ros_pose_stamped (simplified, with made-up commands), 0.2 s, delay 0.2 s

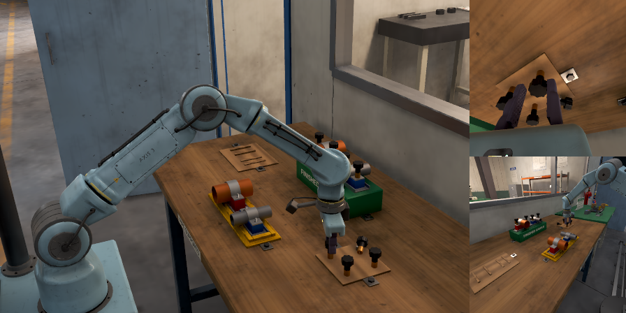R 665 -96 50, 0 -1 -100, 35 93 -1, 36. Base. Camera 99 -1048 774, 30 86 -41, 93 -35 -6
pose: {position: {x: 0.6650, y: -0.0956, z: 0.0504}, orientation: {x: -0.180, y: -0.984, z: 0.004, w: 0.002}}
gripper: {position: 0.0356}
base: {forward: 0.0000, left: 0.0000, turn_left: 0.000}

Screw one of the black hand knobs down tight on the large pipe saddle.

pose: {position: {x: 0.6648, y: -0.0956, z: 0.0510}, orientation: {x: -0.181, y: -0.984, z: 0.004, w: 0.001}}
gripper: {position: 0.0186}
